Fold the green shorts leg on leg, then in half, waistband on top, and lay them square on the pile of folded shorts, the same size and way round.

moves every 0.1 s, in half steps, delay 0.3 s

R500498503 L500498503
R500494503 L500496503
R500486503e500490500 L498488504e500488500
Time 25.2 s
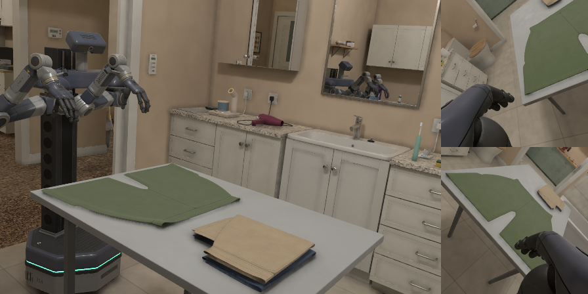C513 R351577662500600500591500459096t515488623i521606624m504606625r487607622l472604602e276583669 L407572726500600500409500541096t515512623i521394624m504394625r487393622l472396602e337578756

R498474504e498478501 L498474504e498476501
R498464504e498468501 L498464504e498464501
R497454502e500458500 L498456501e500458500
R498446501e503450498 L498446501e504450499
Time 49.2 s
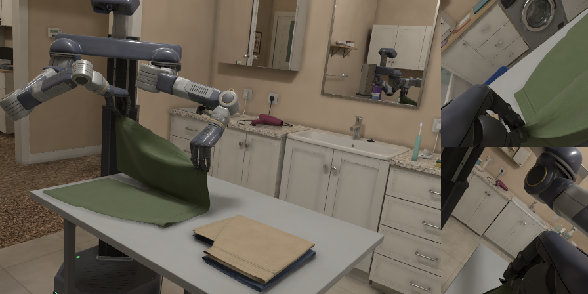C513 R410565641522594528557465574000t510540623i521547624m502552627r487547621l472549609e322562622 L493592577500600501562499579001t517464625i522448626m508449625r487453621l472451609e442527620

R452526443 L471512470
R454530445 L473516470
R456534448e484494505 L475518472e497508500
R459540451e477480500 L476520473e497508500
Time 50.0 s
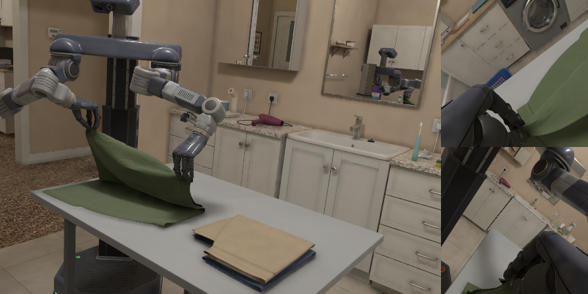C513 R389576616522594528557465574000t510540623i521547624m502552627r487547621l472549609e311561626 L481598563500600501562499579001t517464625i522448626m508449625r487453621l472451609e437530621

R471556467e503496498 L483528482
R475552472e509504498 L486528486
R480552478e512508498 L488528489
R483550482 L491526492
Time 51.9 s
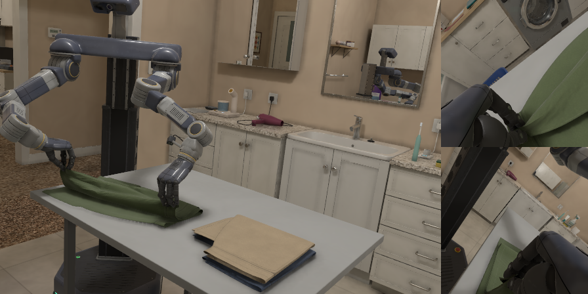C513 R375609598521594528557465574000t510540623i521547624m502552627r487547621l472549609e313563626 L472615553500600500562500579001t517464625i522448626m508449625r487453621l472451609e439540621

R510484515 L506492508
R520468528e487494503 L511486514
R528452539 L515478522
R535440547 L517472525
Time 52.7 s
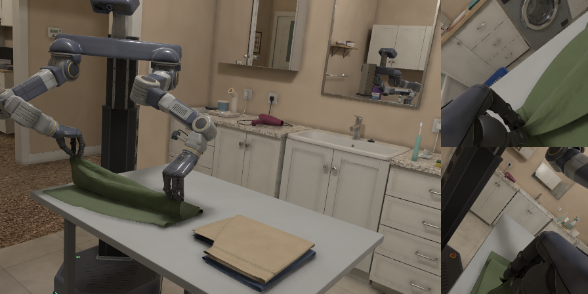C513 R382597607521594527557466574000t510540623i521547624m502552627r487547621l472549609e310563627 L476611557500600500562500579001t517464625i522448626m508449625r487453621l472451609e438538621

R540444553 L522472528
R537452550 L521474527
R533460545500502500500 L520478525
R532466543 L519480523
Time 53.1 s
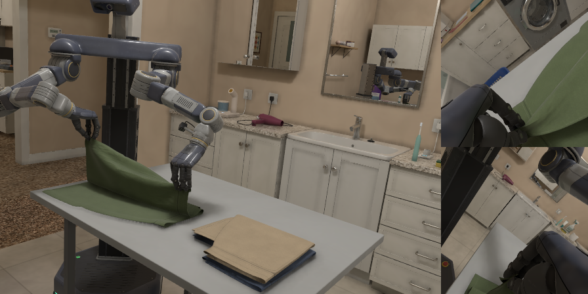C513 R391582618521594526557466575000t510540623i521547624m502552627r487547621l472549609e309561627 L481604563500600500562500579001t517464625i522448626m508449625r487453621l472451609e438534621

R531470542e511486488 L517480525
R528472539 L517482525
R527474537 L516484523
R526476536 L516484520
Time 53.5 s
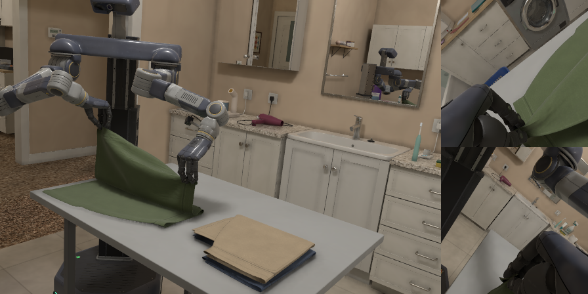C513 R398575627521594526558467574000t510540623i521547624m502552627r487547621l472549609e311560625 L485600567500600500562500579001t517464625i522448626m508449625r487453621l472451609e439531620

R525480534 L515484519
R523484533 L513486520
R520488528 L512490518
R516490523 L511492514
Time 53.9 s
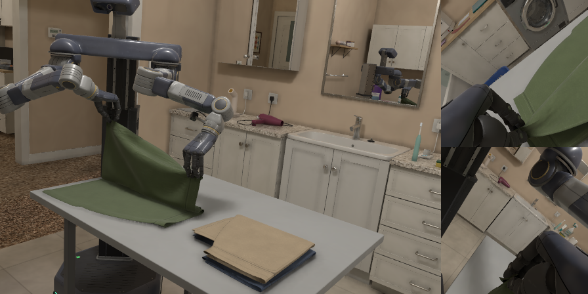C513 R404569634521594526558467574000t510540623i521547624m502552627r487547621l472549609e314557623 L488597572500600500562500579001t517464625i522448626m508449625r487453621l472451609e440530620

R511494517 L509494511
R506498511 L505496509
R498502501 L498498504
R489506493 L495502497e498494501
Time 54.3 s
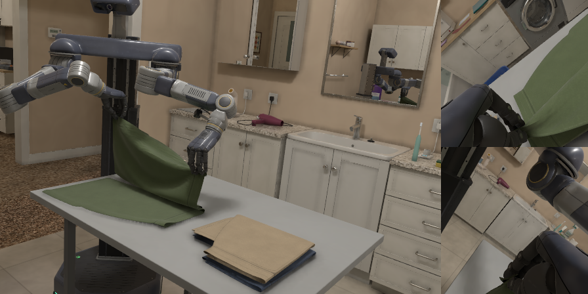C513 R409567640521594526558466574000t510540623i521547624m502552627r487547621l472549609e317556621 L491595575500600500562500579001t517464625i522448626m508449625r487453621l472451609e442529620

R483508485e488500504 L491504492
R481510479e487500506 L488506489
R476514473e486504508 L484508487
R472520471e485508510 L483510485
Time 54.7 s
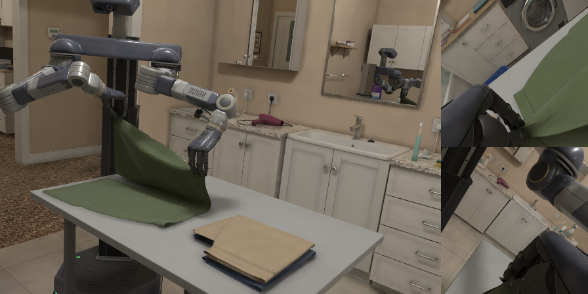C513 R408568640521594526558466574000t510540623i521547624m502552627r487547621l472549609e317557621 L491595575500600500562500579001t517464625i522448626m508449625r487453621l472451609e442528620

R471532467e484512512 L483516485
R470544465e486518514 L483522482
R468550464e487518516 L482524481
R468550464e488516514 L482524481
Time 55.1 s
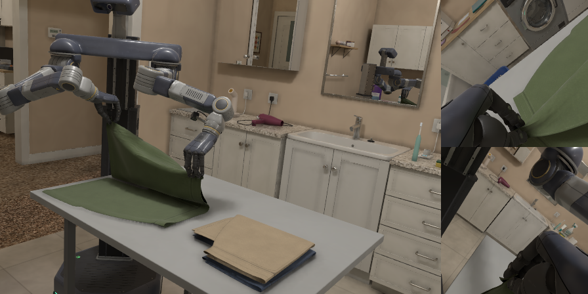C513 R403572634521594527558466574000t510540623i521547624m502552627r487547621l472549609e314558623 L489597572500600500562499579001t517464625i522448626m508449625r487453621l472451609e441529620

R468550467e490514513 L481524482
R468550467e493514511 L481524482
R468550464e496510508 L482524481
R468550464e498508504 L482524481
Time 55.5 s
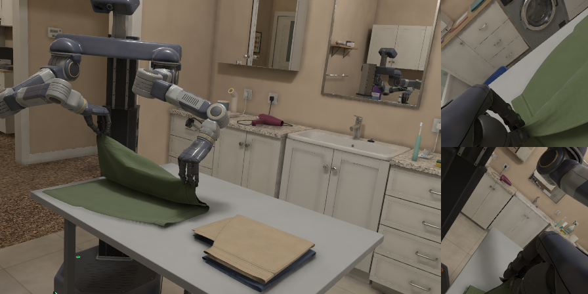C513 R397583625521594527558466574000t510540623i521547624m502552627r487547621l472549609e310562627 L485603567500600501562499579001t517464625i522448626m508449625r487453621l472451609e440531620

R470550465e500506503 L482524481
R470550465 L482524481
R468548464 L483524482
R468548464 L483524482
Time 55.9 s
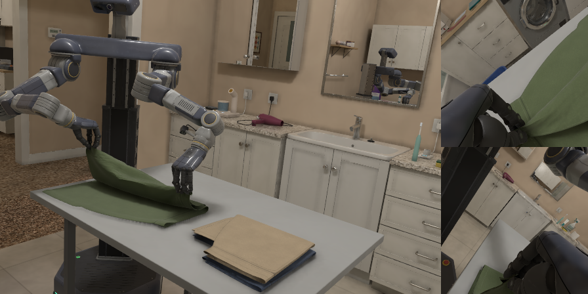C513 R390594617521594527558466574000t510540623i521547624m502552627r487547621l472549609e309565629 L481609563500600501562499579001t517464625i522448626m508449625r487453621l472451609e439535621

R470548465 L483522482
R473548466 L483522482
R473544470 L485520484
R477536475e514494489 L487518487
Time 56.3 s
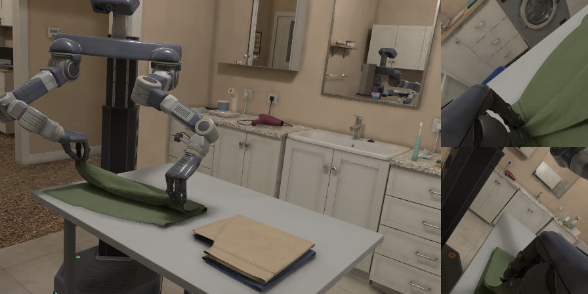C513 R383605609521594527558466574000t510540623i521547624m502552627r487547621l472549609e310567630 L477615558500600501562499579001t517464625i522448626m508449625r487453621l472451609e439538621

R482528481e513492490 L490512490
R486520486e513494490 L492508493
R492510493 L496504498
hold
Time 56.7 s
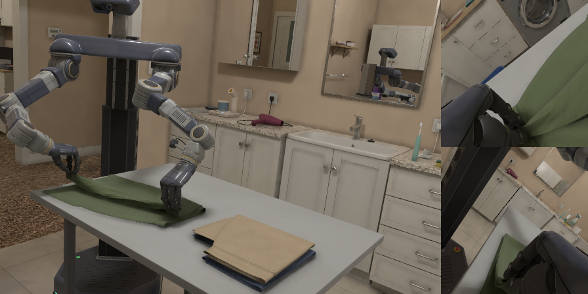C513 R377614602521594527558466574000t510540623i521547624m502552627r487547621l472549609e312567629 L474619554500600501562499579001t517464625i522448626m508449625r487453621l472451609e440542621

hold
hold
hold
R492510493 L498502497
R488520484 L494504492498498501500
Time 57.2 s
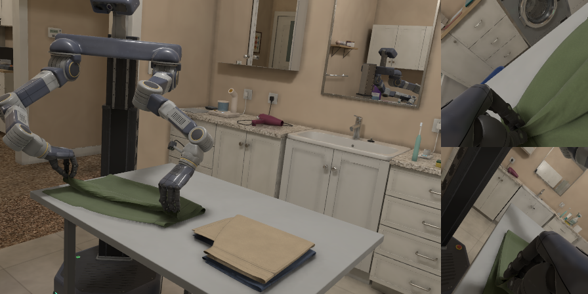C513 R376617600521594527558466574000t510540623i521547624m502552627r487547621l472549609e313566628 L473620554500600500562499579001t517464625i522448626m508449625r487453621l472451609e440543621

R486522483 L492508493
R489520486 L492508496
R490514490 L496506498
R492508493 L497504500
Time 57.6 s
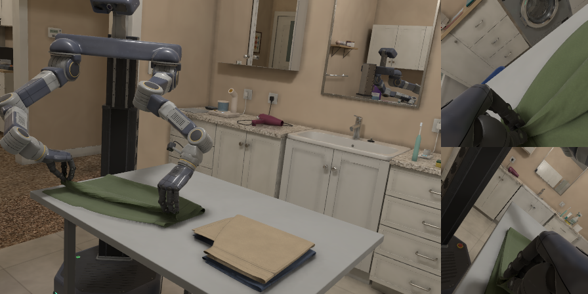C513 R374619598521594527558466574000t510540623i521547624m502552627r487547621l472549609e315566627 L472621552500600500561500579001t517464625i522448626m508449625r487453621l472451609e441543622

hold
hold
L498498501
hold
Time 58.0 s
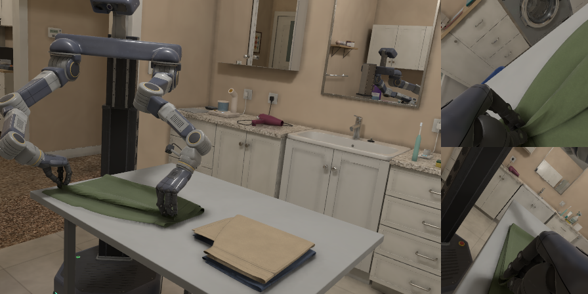C513 R373622596521594527558466574000t510540623i521547624m502552627r487547621l472549609e317566626 L472622551500600500561500579001t517464625i522448626m508449625r487453621l472451609e441544622

Rt510536480l500501500 Lt504455475i496526487
R496498498497500502500t508523490i499492496m503495496r499509502l498508501 L497498500t502469485i498514493m496502497r499491502l497492502
R493496495494500505500t505493500i500517502m501516500r499521502l497520502 L493498495t499499497i500490500m496484500r499479502l497479503
R492496493492500506500t505473501i501535502m500529498r499529501l500532500 L492496493t498523500i500475500m497472501r500470501l500467501
R491496492491500505500t504467502i499533500m501526499r500526499 L492496493t498530500i499472499m498472500r500473499l501476499
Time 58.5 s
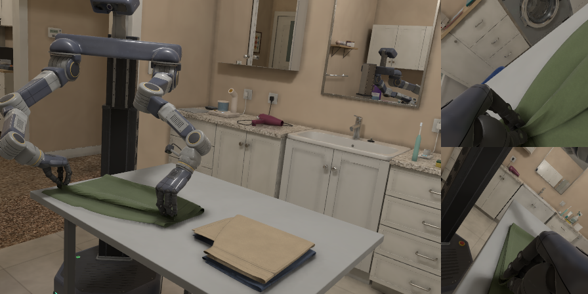C513 R373622595521594526558466574000t510540623i521547624m502552627r487547621l472549609e318566626 L471623551500600500561500579001t517464625i522448626m508449625r487453621l472451609e441544622

R492496493493500503500i499522499r501515498l502514499 L492496493t498527500i498477498m499483499r501485498
R492496493494500505500t500490500i499507499m501507500r501508499l502507499 L493498495t499511499i499490499r501493499l502493498
R492496493492500506500t500499500 L495498494t500502500i499498500m500499500
R492494493492500506500t500501500 L494496492t500499500
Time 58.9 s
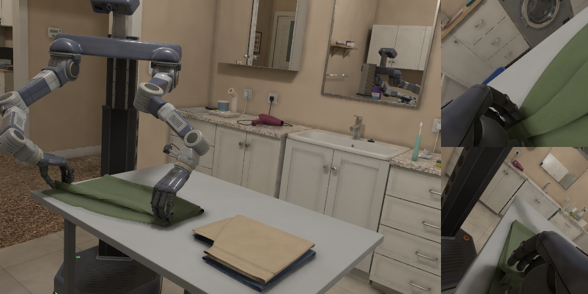C513 R371622594518596522559472576030t515526624i522570627m503572626r486571623l470574611e316565626 L470622550500600500561500579028t516473625i522432627m505428626r487428623l470425612e441544622

R494494492492500506500 L492496493t500498500i500501500
R494494492492500506500 L491496495
R492494493494500505500 L492494496
R491492492494500505500 L493490498
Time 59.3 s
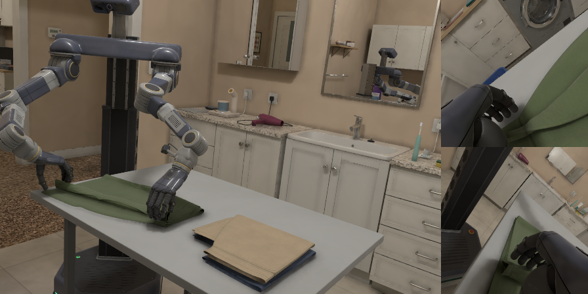C513 R369621591513598516560479577058t515510624i521583626m504583626r487583622l473585610e315563625 L469622547500600500561500579059t515490624i521417626m504417625r488417622l472415609e442545622

R491484492492500506500 L493480498
R492474493492500506500 L493472501
R496460498492500506500e488476494 L491462505
R501450502492500506500e485472494 L492450509
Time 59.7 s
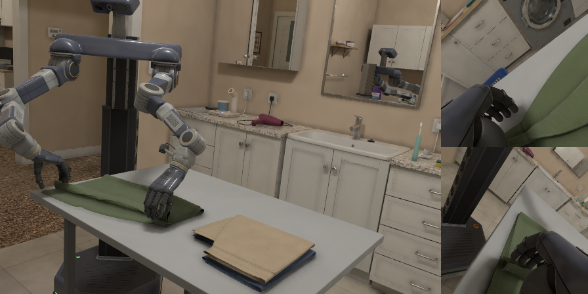C513 R367620588509599511561485578058t515511624i521583626m504583626r487583622l473585610e313561625 L467621546500600500561500579057t515489624i521417625m504417625r488417622l472414609e442544622

R505444503494500505500e488472494 L496442514e478464497
R509438505494500505500e492474493 L495438517e476460499
R515434509492500506500e492472493 L495438519e478464502
R516440510494500505500e495472494 L498444520e481470502
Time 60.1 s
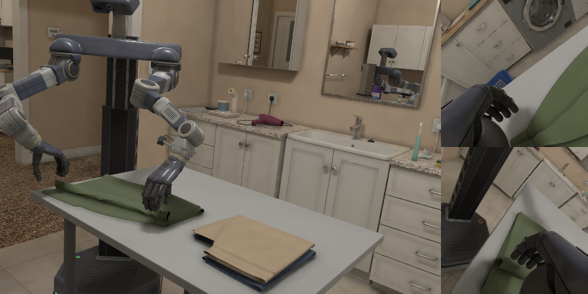C513 R366613587504600505561493579058t515511624i521583626m504583626r487583622l473585610e310557624 L465613546500600500561500579057t515489624i521417625m504417625r488417622l472414609e437540621

R509464508497500502500 L498466514
R504488505
L500500503
hold
